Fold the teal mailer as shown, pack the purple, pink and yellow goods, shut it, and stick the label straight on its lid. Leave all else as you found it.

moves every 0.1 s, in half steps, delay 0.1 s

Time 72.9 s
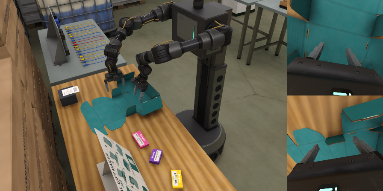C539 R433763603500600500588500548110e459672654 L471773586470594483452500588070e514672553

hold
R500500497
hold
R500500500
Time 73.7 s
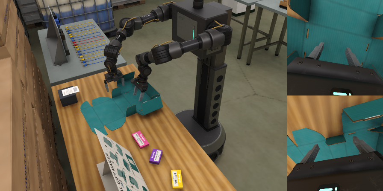C539 R433764603502600502587498548110e460672652 L471775586470594483452501588070e514673553

R507528502508502482500e556540427 L502542496503502500500
R507522502508502485500e557538434 L502528499
R508508503 L502522499500500500500
R516510510503500497500
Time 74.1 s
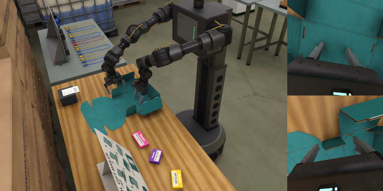C539 R436769604513599508587485547110e471680638 L471780586469594483452500588069e514678553

R520510517498500501500
R518498511495500510500
R521486508489498518500e433486602
R526480512487498519500e446482599
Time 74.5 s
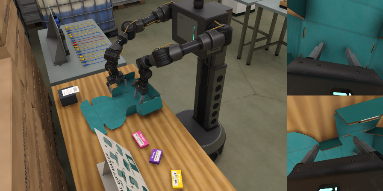C539 R439768606504600503588495548110e459676654 L471780586469594484452500588069e514678553

R534474518492500509500e464472569
R543476521e479466534
R540482521508500488500e495470507
R533486519513498478500e505472485
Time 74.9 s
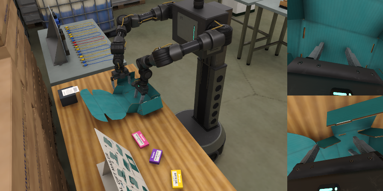C539 R445762609499600500588501547110e454670664 L471780586469594483452500588069e514678553

R530490519514498474500e509476476
R533494519513500475500e507478481
R540500524510500484500e502482499
R548510530506500489500e495494512
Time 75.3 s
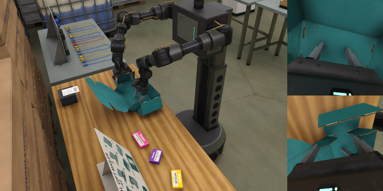C539 R450758612511599505587488547110e455665662 L471780586469594483452500588069e514678553

R552518532508500488500
R546526528508500485500
R540536524506500492500
R527542519500500500496
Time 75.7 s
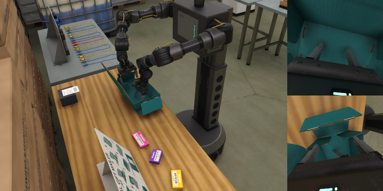C539 R460758617512599507587486547108e453664667 L471780586469593483452500588069e514678554

R513540512498498501500
R501536504500498500484
R490532498502500499500
R489532496500500503488
